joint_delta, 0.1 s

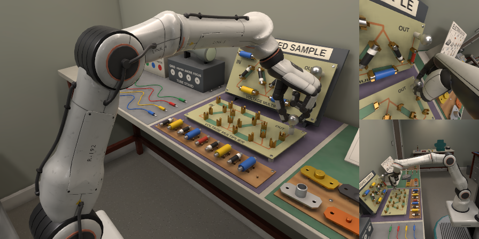R joints -2 20 79 -53 71 45, 733 -74 58, 0 -1 -100, 63 -78 0, 12, tips 19 44 176, 23 91 178, 9 64 89, -14 61 79, -31 59 72. Torso joints 258. Base. Camera 29 -460 483, 51 71 -49, 79 -61 -5

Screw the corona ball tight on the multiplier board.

R499501497498504501499t500499500i501501500m500500500r500500500l501500501 B500500500
